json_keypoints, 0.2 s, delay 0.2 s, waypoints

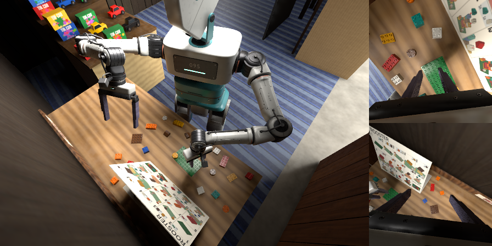R 468 -220 336, 45 2 -90, 4 -100 0, 128. L 440 110 61, 1 -1 -100, 70 -71 1, 52. Base. Camera 749 195 938, -50 -22 -84, -34 94 -4
{"right": {"points": [414.6, -222.5, 443.7, 465.0, -146.1, 336.5, 471.0, -294.0, 336.1]}, "left": {"points": [438.8, 110.8, 181.1, 464.9, 84.6, 61.4, 414.3, 135.7, 60.8]}, "base": [0.0, 0.0, 0.000]}

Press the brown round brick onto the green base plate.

{"right": {"points": [414.2, -223.1, 443.4, 464.6, -146.9, 336.0, 470.5, -294.8, 335.8]}, "left": {"points": [446.6, 195.5, 177.1, 478.5, 178.8, 57.1, 415.1, 212.8, 57.1]}}
